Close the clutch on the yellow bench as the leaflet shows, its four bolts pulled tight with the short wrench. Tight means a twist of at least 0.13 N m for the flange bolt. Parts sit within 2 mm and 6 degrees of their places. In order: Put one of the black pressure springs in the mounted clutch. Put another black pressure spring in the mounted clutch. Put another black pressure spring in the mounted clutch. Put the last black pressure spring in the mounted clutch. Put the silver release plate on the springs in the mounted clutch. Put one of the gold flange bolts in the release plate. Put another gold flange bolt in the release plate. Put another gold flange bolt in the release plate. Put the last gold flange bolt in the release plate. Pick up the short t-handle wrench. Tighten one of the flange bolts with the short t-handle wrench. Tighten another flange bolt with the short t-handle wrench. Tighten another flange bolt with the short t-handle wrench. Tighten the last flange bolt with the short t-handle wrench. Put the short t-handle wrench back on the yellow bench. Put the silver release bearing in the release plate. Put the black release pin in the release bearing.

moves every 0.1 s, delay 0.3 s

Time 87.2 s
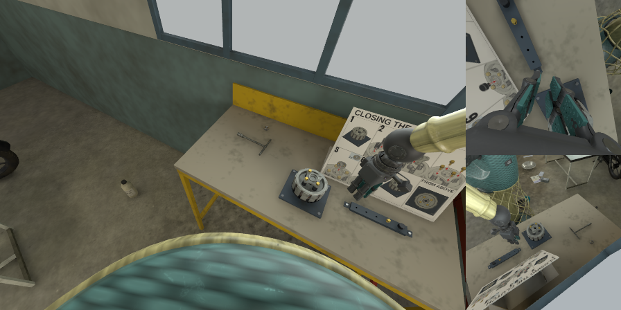C551 R612652330499600500405499468020e640489278

R547516482499515499500e518511485
R534520487499511499500e514514497
R520524493500506499500e505513512
R508518498e500509515
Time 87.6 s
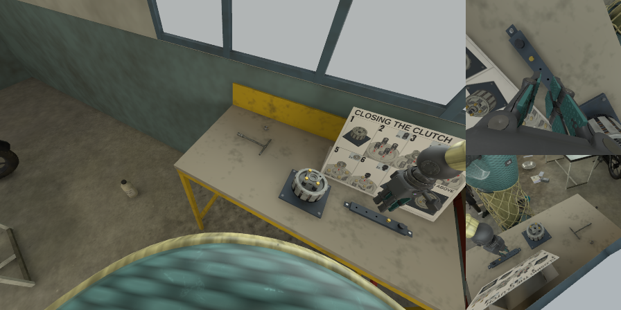C551 R634659322499600500400499491020e649494270

R503508500e499504509
Re498500505
hold
hold
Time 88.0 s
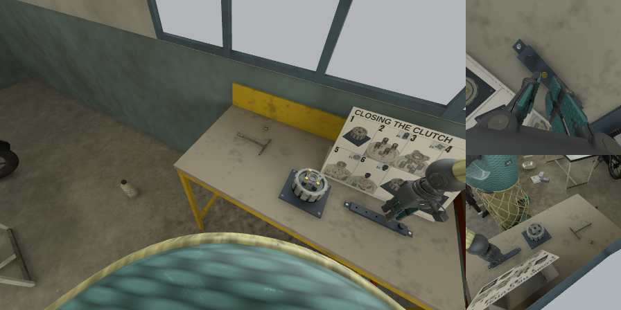C551 R642667319500600500400500499020e654500270

R499500500
R499501500
R499506500500501500500
R499511501
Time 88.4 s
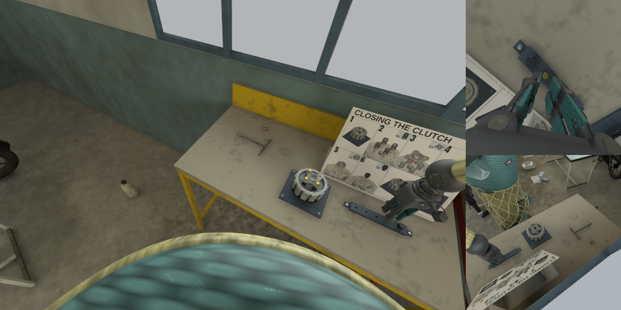C551 R643667319500600500400500499020e653500271

R500512502
R500510501
R499506500
R499503499
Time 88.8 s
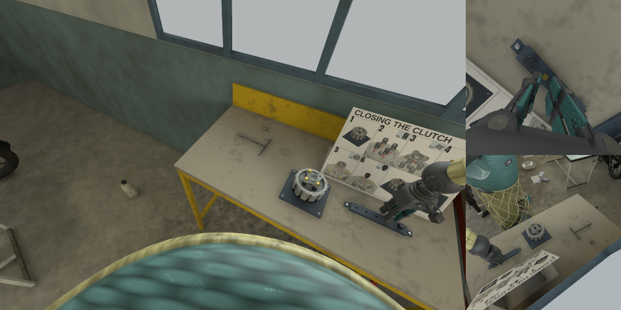C551 R643671319500600500400500500020e653501275

R499501500
hold
hold
R500499500500500500487
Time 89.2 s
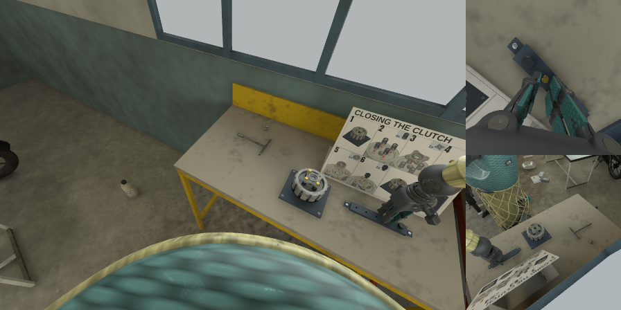C551 R643673319500600500400500500020e652503278

hold
hold
hold
hold
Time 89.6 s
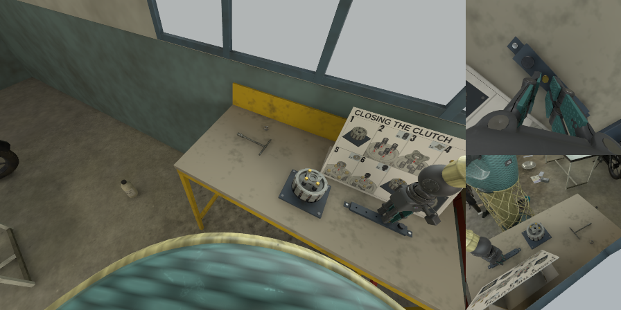C551 R643673319500600500400500500015e652503278

hold
R499489500
R497478501500501500500
R486471507500504500500e494482484
R472469514500508500500e484479497
R462473521500511500500e473478513
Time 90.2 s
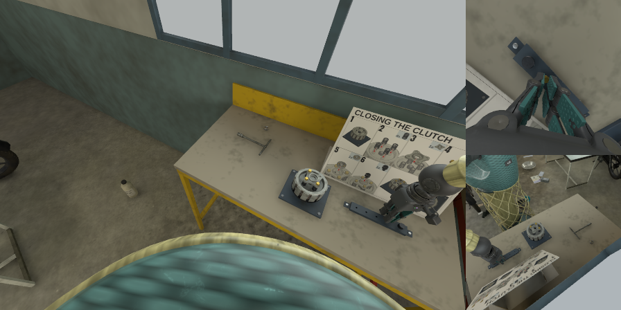C551 R643672319500600500400500500009e652502276

R456478524500512500500e468480523
R454481525500513500500e466483524
R455480525500513500500e466484522
R455480524500513501500e467485519
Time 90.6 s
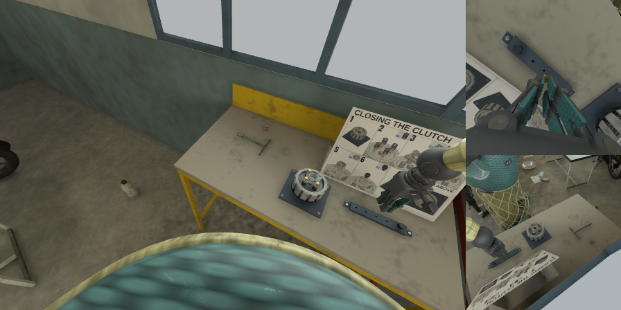C551 R632659325500600500401500511009e645493276

R455480524500513501500e468485517
R455481524500513501500e468487515
R455481525500513501500e468488514
R455481525500513501500e469489513
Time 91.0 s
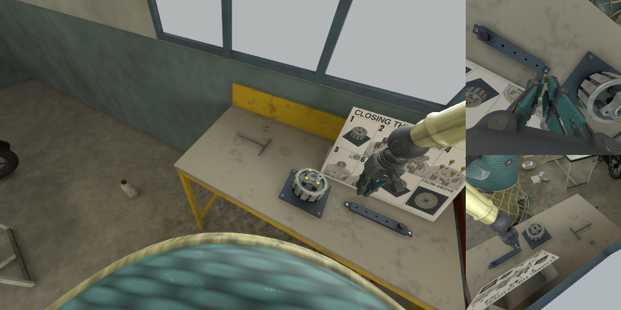C551 R615652334501600500404501528009e629485286

R458484523500512500500e471492512
R470498516501509500500e478499515
R485511508501505501500e486506518
R495512504e494507513
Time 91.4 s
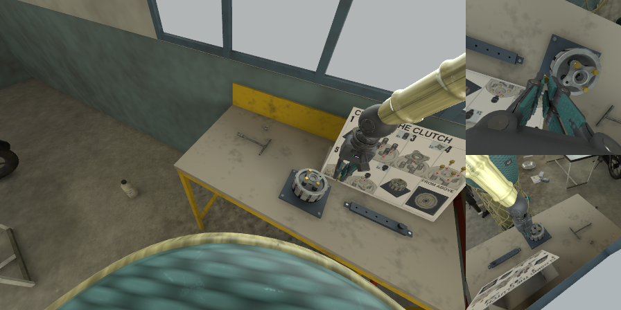C551 R593643345500600499412500548009e613479292

R499507501
R499502500
hold
hold
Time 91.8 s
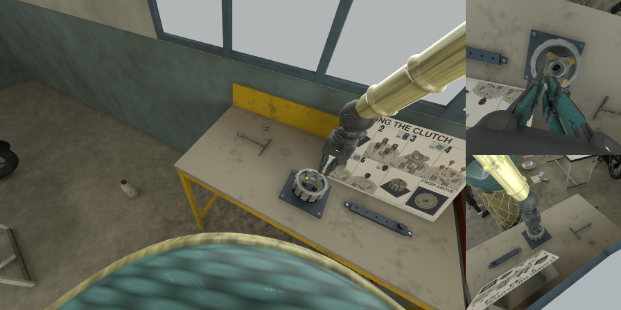C551 R584645350500600500417500556009e606480299

hold
hold
hold
R500500500
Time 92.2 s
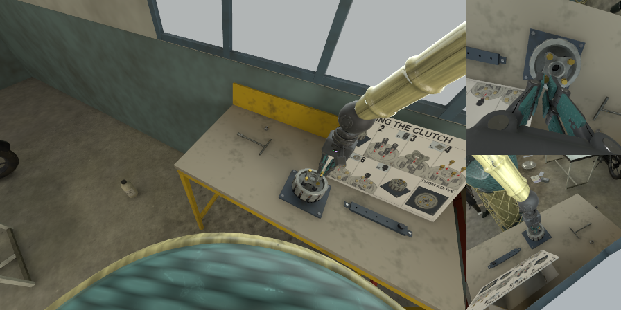C551 R584645350500600500417500556009e606480300

R501501501
R502503501
R501504501
R499505500
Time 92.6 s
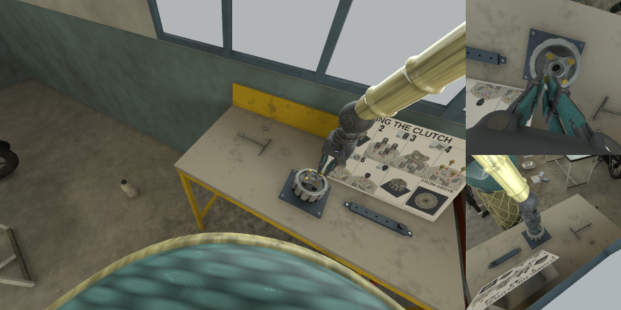C551 R584645350500600500417499556009e606480300

R499505500
R500505500
R500505500
R500505500
